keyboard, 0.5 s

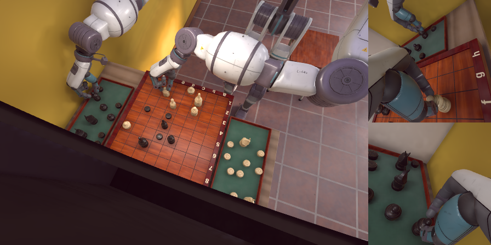R -439 690 436, 0 100 0, -75 0 -66, 8, tips 21 38 153, 23 79 155, 9 54 93. L -97 665 442, 3 97 -22, 99 0 10, 2, tips 21 -42 154, 24 -74 156, 9 -55 84. Base. Camera 754, -1 93 38, 100 1 0

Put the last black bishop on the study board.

R> x8 thumb 0 5 0 index 0 -5 0 L> r1 z14 thumb 1 11 -1 index -1 -10 -1 middle 0 0 4
